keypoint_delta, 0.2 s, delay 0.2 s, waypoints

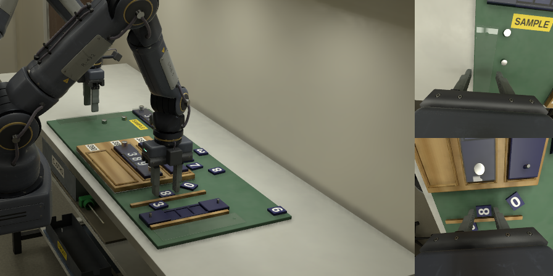R -60 697 1441, 0 100 0, 87 0 50, 43. L -318 671 1945, 0 100 0, 48 0 -88, 57. Base. Camera 726, 2 36 93, 100 -6 0

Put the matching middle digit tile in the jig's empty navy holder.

R500504501500500499501500498 L501500500499499500498499499 B500500500
